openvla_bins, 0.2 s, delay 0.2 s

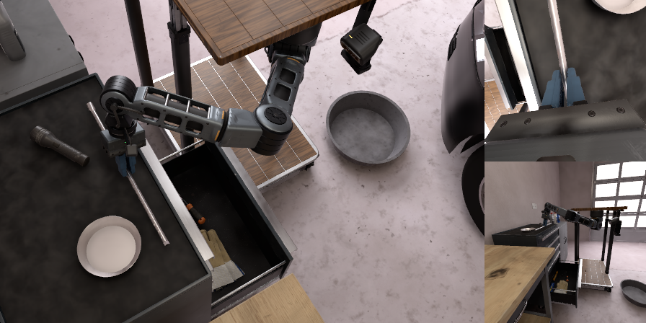R -292 17 1255, -8 74 67, -82 34 -46, 12. Camera 1984, 6 -46 -89

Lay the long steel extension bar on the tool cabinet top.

127 129 131 128 128 128 0
